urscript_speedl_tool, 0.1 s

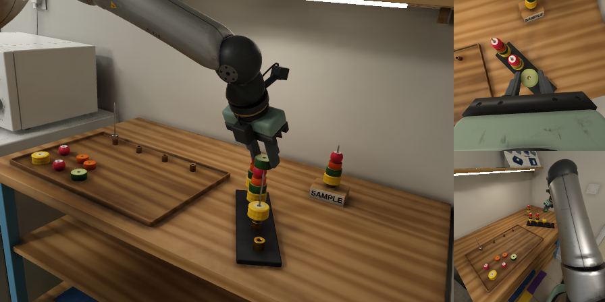R 99 278 705, 33 87 37, 75 0 -67, 35. Base. Camera 454, 3 36 93, 100 -8 0

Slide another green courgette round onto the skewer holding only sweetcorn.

speedl(in_tool([-0.005, 0.011, 0.030, 0.00, 0.00, 0.00]), a=5)
rq_move(254)
set_base([0.000, 0.000, 0.00])
